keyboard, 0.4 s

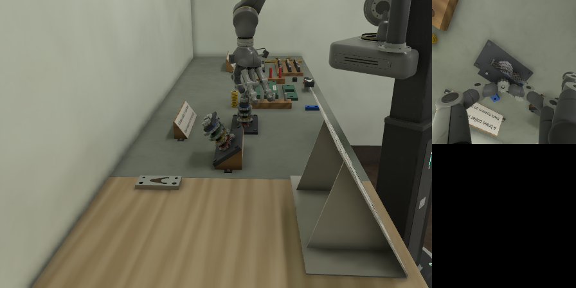R 97 425 1507, 0 100 0, 47 0 -89, 19, tips 0 -24 158, 30 119 162, 0 18 160, -30 117 163. Base. Camera 552, -1 38 92, 100 3 0

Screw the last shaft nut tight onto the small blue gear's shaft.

> a2 e44 x15 thumb 0 1 0 index 0 -10 7 middle 0 -2 0 ring 0 -9 6
